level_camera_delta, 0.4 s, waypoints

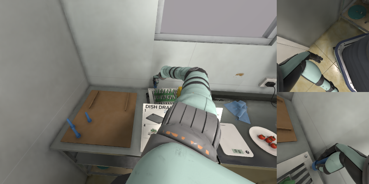R 157 559 734, -1 100 0, -37 -1 93, 9, tips 13 28 104, 18 48 105, 3 50 105. L -215 962 -278, 69 73 4, 73 -68 -11, 81, tips 13 10 103, 18 -89 104, 3 -90 105. Base. Head -58 41. Camera 1499, 2 66 75, 100 -2 0

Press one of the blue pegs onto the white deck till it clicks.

R499508500500500501491t501509497i499494498m500497499 L500500500500500500500t500500500 B500500500
